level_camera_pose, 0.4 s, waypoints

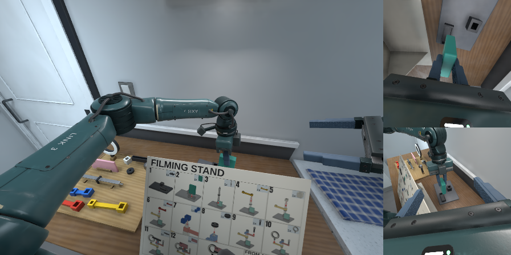R 288 181 242, -67 37 64, 61 -21 77, 110. L 137 360 349, 17 98 -7, 39 0 92, 22. Base. Camera 531, 0 53 85, 100 0 0
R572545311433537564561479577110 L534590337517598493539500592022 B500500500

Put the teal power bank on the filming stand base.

R572545310433537564561480577110 L534602337517598494539499592000
